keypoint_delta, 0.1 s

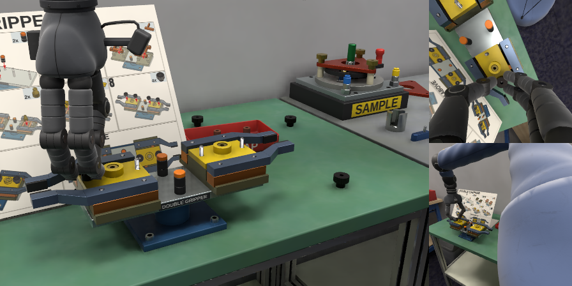R -155 242 545, 1 100 0, -7 0 -100, 12, tips 0 -18 176, 15 15 177, -15 17 178. Camera 362, 0 38 93, 100 0 0

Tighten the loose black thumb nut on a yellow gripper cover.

R501500499501499489495500514t500519491i500486494m500481492
